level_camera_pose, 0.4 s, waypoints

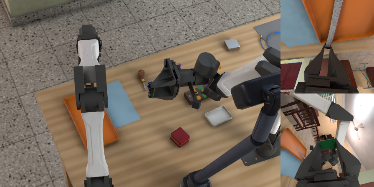R 72 1139 916, -97 -11 -23, 10 -99 7, 44. L -154 1343 1106, -9 96 28, -100 -7 -6, 16. Camera 1371, 2 78 62, 100 -3 0
R518785479403489477510401507044 L461836526491596528400493494016

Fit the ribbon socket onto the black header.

R518785479403489477510401507034 L462834526492596527400493494012
